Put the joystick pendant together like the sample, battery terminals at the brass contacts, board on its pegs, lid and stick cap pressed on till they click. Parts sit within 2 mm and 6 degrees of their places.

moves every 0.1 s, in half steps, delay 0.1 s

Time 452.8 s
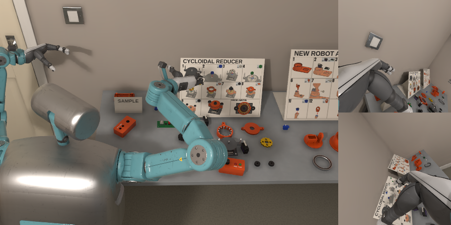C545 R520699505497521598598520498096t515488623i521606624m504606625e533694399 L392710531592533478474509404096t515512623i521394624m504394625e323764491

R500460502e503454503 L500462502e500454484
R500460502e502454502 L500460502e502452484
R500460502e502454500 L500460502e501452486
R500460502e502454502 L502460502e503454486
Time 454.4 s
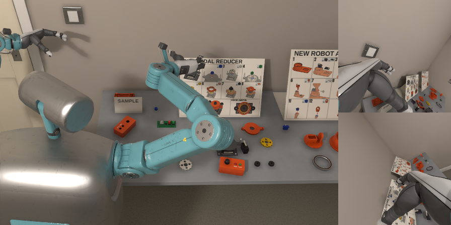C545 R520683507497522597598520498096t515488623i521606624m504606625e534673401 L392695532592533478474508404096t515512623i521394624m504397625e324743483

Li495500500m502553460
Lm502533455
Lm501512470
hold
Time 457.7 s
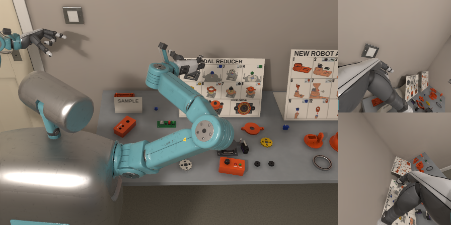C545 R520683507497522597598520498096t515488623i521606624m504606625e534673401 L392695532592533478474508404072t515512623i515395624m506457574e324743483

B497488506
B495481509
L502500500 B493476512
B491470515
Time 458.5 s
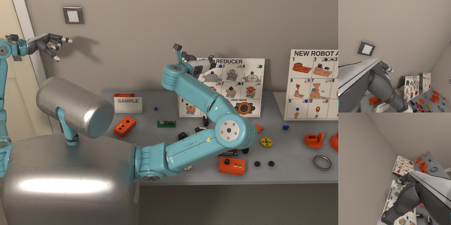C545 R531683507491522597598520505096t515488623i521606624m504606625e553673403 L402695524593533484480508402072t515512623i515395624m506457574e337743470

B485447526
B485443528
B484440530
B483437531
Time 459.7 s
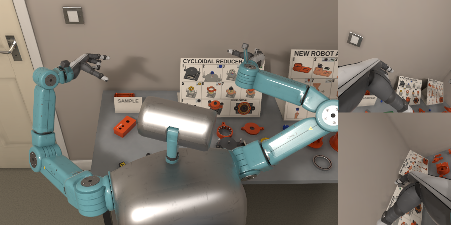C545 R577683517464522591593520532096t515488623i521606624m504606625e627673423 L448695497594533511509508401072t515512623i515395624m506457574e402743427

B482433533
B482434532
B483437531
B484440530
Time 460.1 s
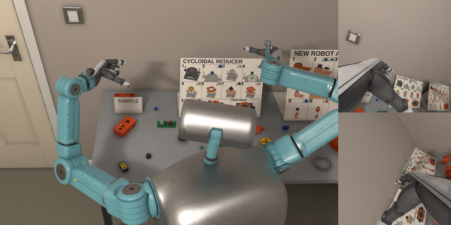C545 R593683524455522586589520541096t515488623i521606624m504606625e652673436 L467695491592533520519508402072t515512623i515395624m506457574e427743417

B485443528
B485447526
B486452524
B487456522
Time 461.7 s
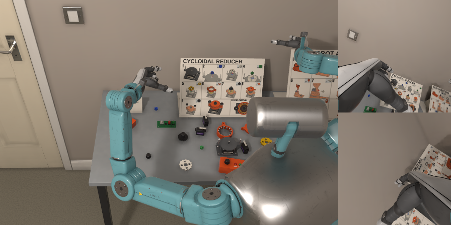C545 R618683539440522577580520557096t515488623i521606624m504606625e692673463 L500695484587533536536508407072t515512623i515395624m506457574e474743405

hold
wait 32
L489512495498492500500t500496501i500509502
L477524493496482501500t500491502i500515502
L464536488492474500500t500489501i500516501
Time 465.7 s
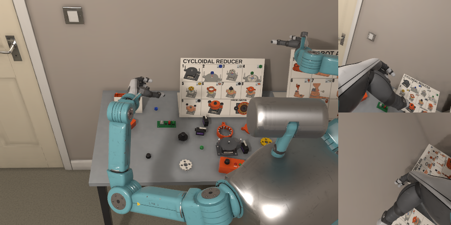C545 R618683539440522577580520557096t515488623i521606624m504606625e693673463 L491704482576537554557502418046t515497624i515415626m506457574e472748394

L450552485489464502500t500489500i500505500
L452552485489464502500t500490500i500504500
L452552487489462502500t500499500i500505500
L452550487489462502500t500491498i501515497m500500498
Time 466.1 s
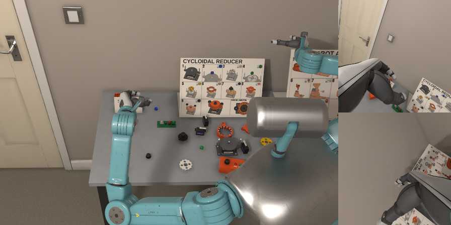C545 R618683539440522577580520557096t515488623i521606624m504606625e693673463 L479715480559542569577498436029t515484625i515425626m506457574e471752383

L454552488487462501500t500498500i500501500m500499500
L456552486487462501500t500494499i500503499
L458552485489462502500t500500501i499493501m500500501
L465550484489462502500
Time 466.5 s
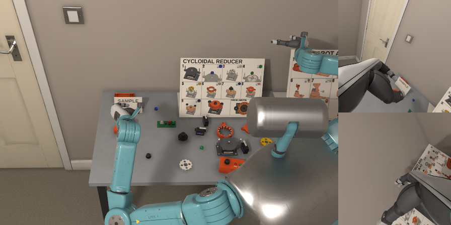C545 R618683539440522577580520557096t515488623i521606624m504606625e693673463 L469726477538548579591494460021t515479624i516431625m506456574e471754377

L469550483489464502500
L475550482489464502500t500501500
L482552482489462502500
L488552481489462502500
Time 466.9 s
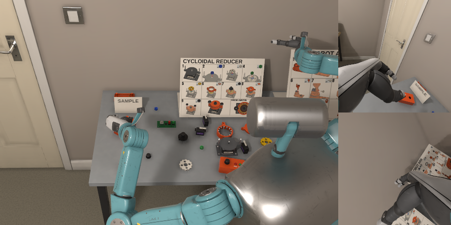C545 R618683539440522577580520557096t515488623i521606624m504606625e693673463 L461737474515554583599493486022t515479625i515427625m506457574e473757375

L493554478487462501500
L500554473487462501500
L506554473489462502500
L514556472489462502500
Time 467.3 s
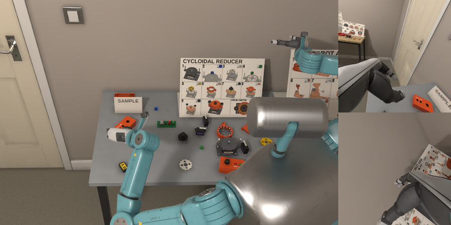C545 R618683539440522577580520557096t515488623i521606624m504606625e692673463 L458749469492561579599494514023t515480624i515427625m506457574e476762377

L519554471489464502500
L520544476490470500500e514516520
L519534480492478500500
L521524490495484503500e542546530
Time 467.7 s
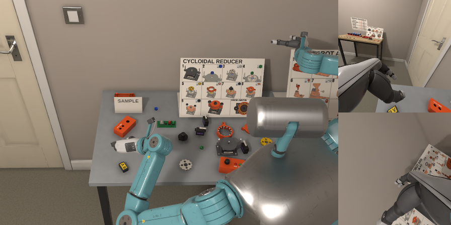C545 R618683539440522577580520557096t515488623i521606624m504606625e692673463 L461759463473566570592497539023t515480624i515427625m506457574e479767380

L519524488496484501500e602594549
L516530483494480499500e622598550
L511528480492482498500e595562532
L507516489496490501500e548526515
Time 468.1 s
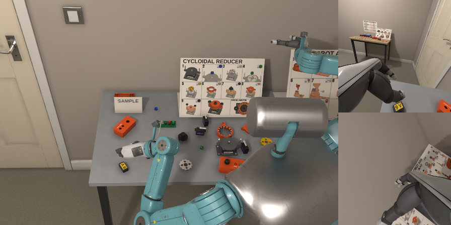C545 R618683540440522577580520557096t515488623i521606624m504606625e692673463 L465765459464568564587499550023t515480624i515427625m506457574e496781388

hold
hold
hold
L500518500e518512494
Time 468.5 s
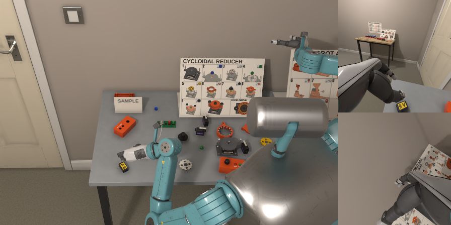C545 R618683539440522577580520557096t515488623i521606624m504606625e692673463 L465767458461569561584500554023t515480624i515427625m506457574e502784390

L500542500e542526485
L498568500500498500500e565538476
L498582500e559534464
L498590498500498500500e543524456
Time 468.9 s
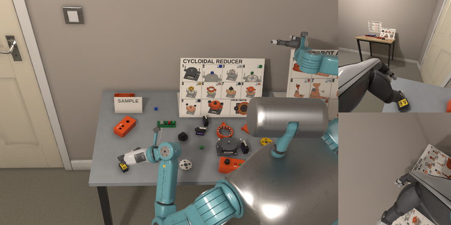C545 R618683539440522577580520557096t515488623i521606624m504606625e693673463 L465775458461569561584500554023t515480624i515427625m506457574e509789387

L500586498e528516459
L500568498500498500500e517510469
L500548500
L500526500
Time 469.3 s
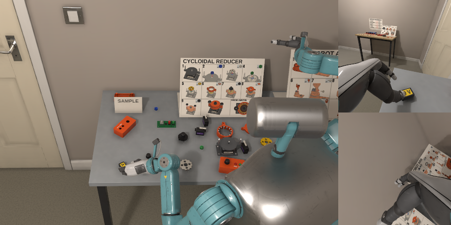C545 R618683539440522577580520557096t515488623i521606624m504606625e692673463 L465792458460569560583500555023t515480624i515427625m506457574e516793379

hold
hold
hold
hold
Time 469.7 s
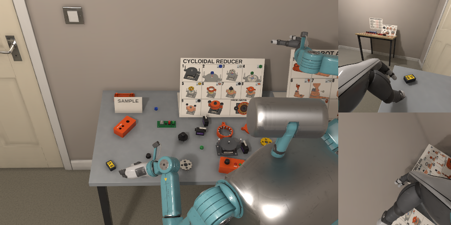C545 R618683539440522577580520557096t515488623i521606624m504606625e693673463 L465795458460569560583500555023t515480624i515427625m506457574e517793378

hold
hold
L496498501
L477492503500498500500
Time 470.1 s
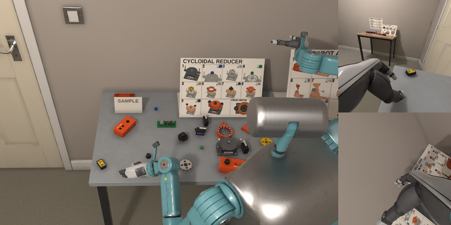C545 R618683539440522577580520557096t515488623i521606624m504606625e692673463 L465795458460569560583500555023t515480624i515427625m506457574e517793378

L456486505500496500500
L432490509500496500500
L420496511500496500500
L426506508500496500500e466484513
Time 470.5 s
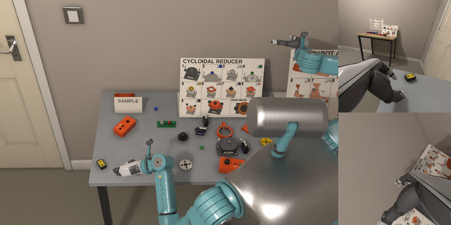C545 R618683539440522577580520557096t515488623i521606624m504606625e692673463 L456793459459569559582500557023t515480624i515427625m506457574e513792381

L448510505500496500500e474486506
L473508502
hold
L498500500
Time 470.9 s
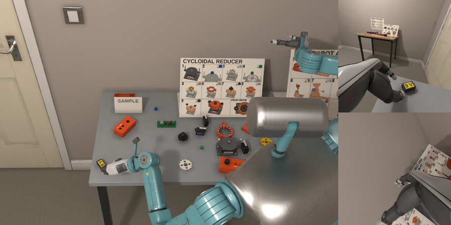C545 R618683539440522577580520557096t515488623i521606624m504606625e693673463 L445795460458569558581500559023t515480624i515427625m506457574e508789383

hold
hold
L485508513
L468516526
L458522534
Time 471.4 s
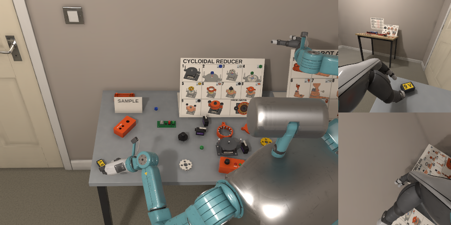C545 R618683539440522577580520557096t515488623i521606624m504606625e693673463 L442796462457569558581500559023t515480624i515427625m506457574e507789384

L458524534
L470524526
L482524515t500497500i500502500
L492524508t500494500i500504500
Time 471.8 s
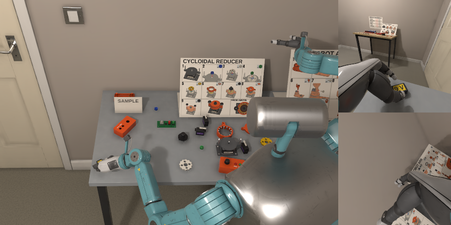C545 R618683539440522577580520557096t515488623i521606624m504606625e693673463 L435801468457569558581500559023t515480624i515427625m506457574e505786390

L497524505i500504500
L499516504t500495500i500504500
Lt500496500i500504500
Lt500496500i500504500
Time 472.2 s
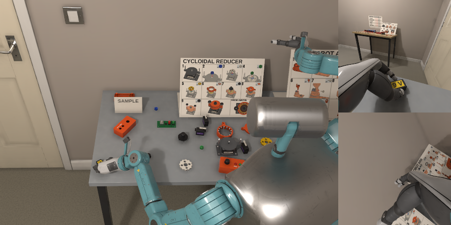C545 R618683539440522577580520557096t515488623i521606624m504606625e693673463 L434805469457569558581500559015t515474624i515431625m506457574e505786391

Lt500496500i500505500
Lt500499500i500501500
Lt500489497i501511497m500500499
Lt502479493i503521493m500500497
Lt503472489i504527489
Lm500500497
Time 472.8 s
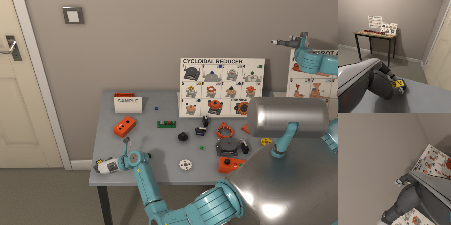C545 R618683539440522577580520557096t515488623i521606624m504606625e693673463 L434805469457569558581500559010t515470624i515434625m506457573e505786391

L500488500t503473490i505528489m500500497
L504468499500498502500m500500497e492496500
L515450497500502502500m500500497
L530440496500510500500
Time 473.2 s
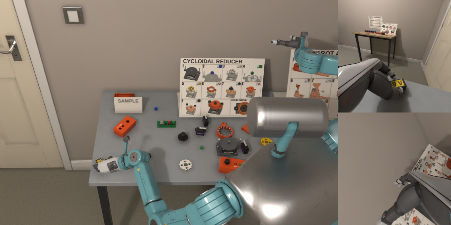C545 R618683539440522577580520557096t515488623i521606624m504606625e693673463 L434802469457569558580500560009t515470624i519435625m506457569e505786391

L546434494500520498500t505473489m500500497
L561430491500526500500
L570428491500528500500t508473489m500500497e494504470
L574428492500528500500e491500477
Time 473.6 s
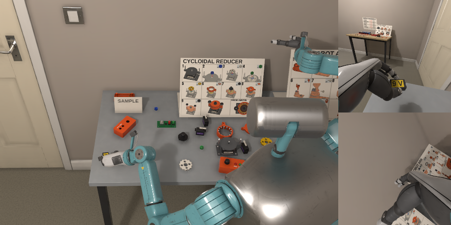C545 R618683539440522577580520557096t515488623i521606624m504606625e693673463 L444788468464569563587500549008t512469624i521435626m506457566e504787387

L565438492500526500500
L550454495500520500500t509473490m500499499
L531472497500512498500
L515488499500506498500
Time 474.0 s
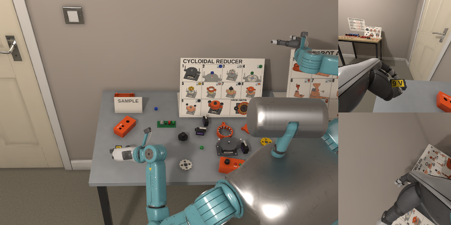C545 R618683539440522577580520557096t515488623i521606624m504606625e693673463 L457775466475569568594501534008t514469624i521435626m506456564e503787383

hold
Lt508472489i499528488m500499499
hold
hold
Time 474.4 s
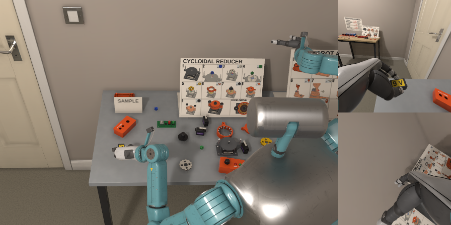C545 R618683539440522577580520557096t515488623i521606624m504606625e693673463 L459774466478569569595500531010t517470624i520435626m506455563e503787384

Lt503472489i504525490 B500502498
Lt499473489 B500506495
B499511491
L498500500 B499515488
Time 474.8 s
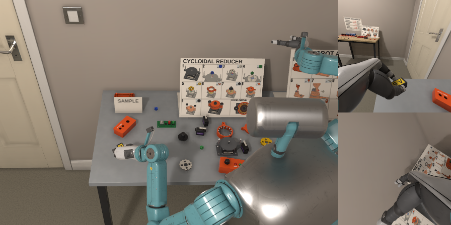C545 R619683539441522577580520556096t515488623i521606624m504606625e692673462 L459774466478569569595500530009t523469624i515435625m506455562e502787384

Lt497473490i505526490 B499519485
B498523481
Lt496474490i503527489 B498528477
Lt500473489i497529487 B498532474
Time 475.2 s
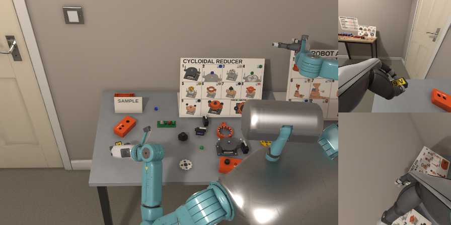C545 R619684533444522580583520552096t515488623i521606624m504606625e689673453 L456774468481569570597500526010t520469624i523435626m506455562e496787384

Lt506474489 B498535472
Lt510474490 B498539469
B498542465
Lt508473489i501528488 B498546462
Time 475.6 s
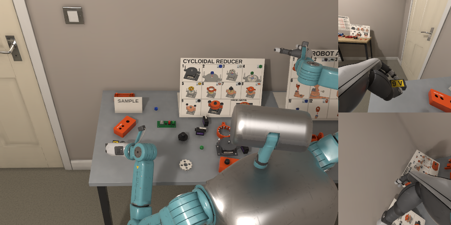C545 R619683522451522584587520545096t515488623i521606624m504606625e682673437 L452774471487569571598500518010t515470624i519435626m506455562e484787384

B497549459
B497553457
Lt502473489i504526489 B498556455
B498559452
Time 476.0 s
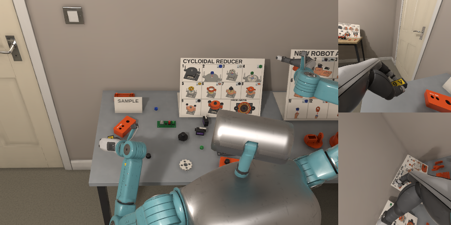C545 R619683507462522590592520534096t515488623i521606624m504606625e671673414 L446774477496569572600500505010t521470624i516435625m506455562e467787386

Lt500473490i500528488 B498561450
Lt505473489i488528486 B497563448
Lt511474490i490529486 B497565446
Li500528488 B498568444
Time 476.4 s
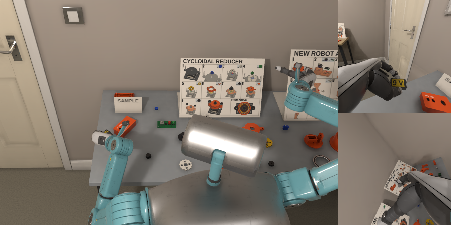C545 R615683489476522595596520520096t515488623i521606624m504606625e652673389 L440774485507569572600500490009t514469624i520435626m506455562e446787392

Lt507472489i502526489 B498570443
Lt501471489i504524491 B498571442
B498572441
Lt496473489i504525490 B498573440
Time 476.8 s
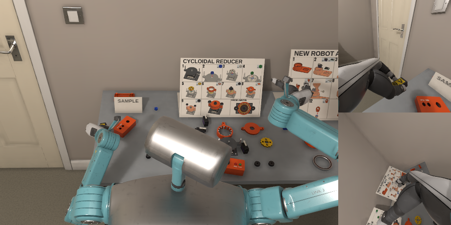C545 R607683468493522597598520503096t515488623i521606624m504606625e627673364 L434774496520569570596500473009t525470624i515436625m506455562e425787403

B498574439
Lt495475490i505527489 B498575439
B498575439
B498575439
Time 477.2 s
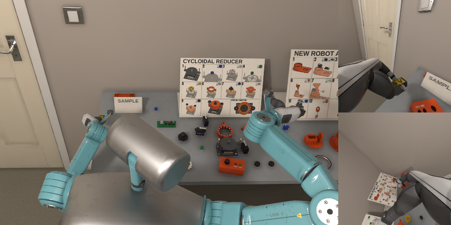C545 R595683449511522597597520485096t515488623i521606624m504606625e595673342 L430774507532569565590500456009t524469624i515435625m506455562e404787418

B497575439
Lt501473490i499528488 B497574439
B498573439
Lt506473490 B498573440
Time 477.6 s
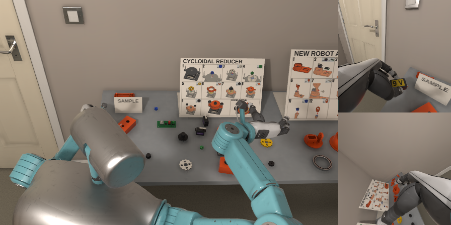C545 R579683431529522593592520467096t515488623i521606624m504606625e560673327 L428774520544569558580500440010t515469624i520435626m506455562e386787437

Li505527489 B498572441
B498570443
B498568444
Lt501473489i501528488 B498566446
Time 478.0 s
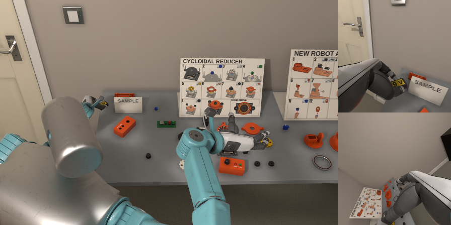C545 R562683418545522586585520451096t515488623i521606624m504606625e523673319 L429774532554569549568500426010t519470624i519435626m506455562e372787458

B497564447
B497562449
B498560451
B498557454
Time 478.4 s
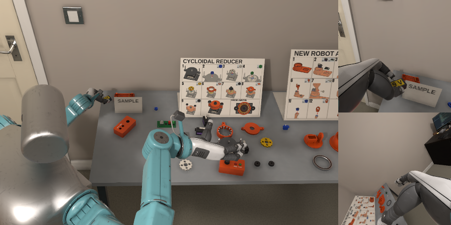C545 R544683408559522578576520438096t515488623i521606624m504606625e490673317 L431774543561569540555500416010t518470624i515435625m506455562e364787479

B497554456
B497550458
B498547461
B498544464
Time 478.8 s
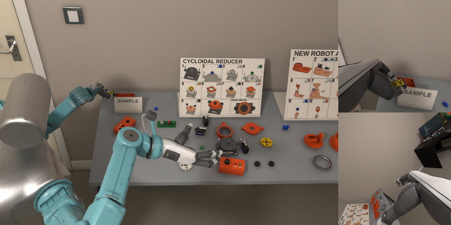C545 R528683403569522569566520428096t515488623i521606624m504606625e462673319 L435774551566569531543500410010t518470624i515435625m506455562e359787497

B498540467
B498536470
B498533473
Lt500473490i505527489 B498529477
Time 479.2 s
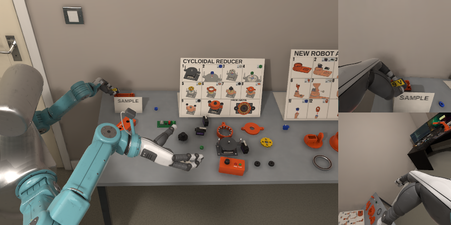C545 R516683400575522562559520421096t515488623i521606624m504606625e441673324 L438774557568569524533500406010t518470624i515435625m506455562e357787512

B498525480
B498520483
B499516486
B499512490
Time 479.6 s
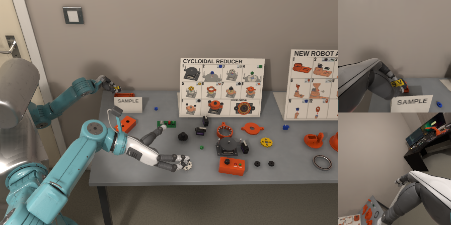C545 R508683399579522557553520418096t515488623i521606624m504606625e429673328 L440774561570569520527500404010t517470624i515435625m506455562e357787520

B499508494
hold
hold
hold
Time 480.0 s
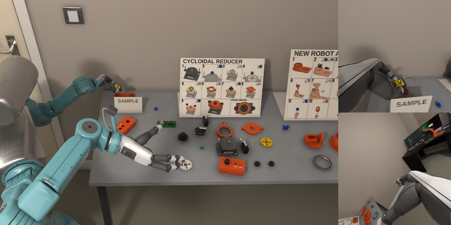C545 R505683399580522555552519417096t515488623i521606624m504606625e425673329 L441774562570569518525500403010t517470624i515435625m506455562e356787523

hold
hold
L503504521500504500500
L508512545502510502500
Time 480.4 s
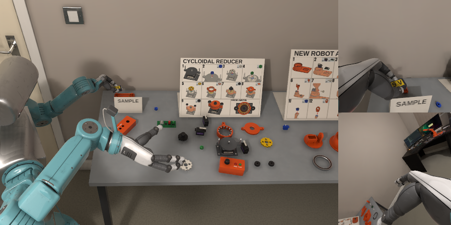C545 R505683399580522555552520417096t515488623i521606624m504606625e425673329 L441774562570569518525500403010t517470624i515435625m506455562e357787523

L511530568502518502500
L512550576503522503500
L509572568503526503500t500473489i505528488
L507582551503526505500e454490521
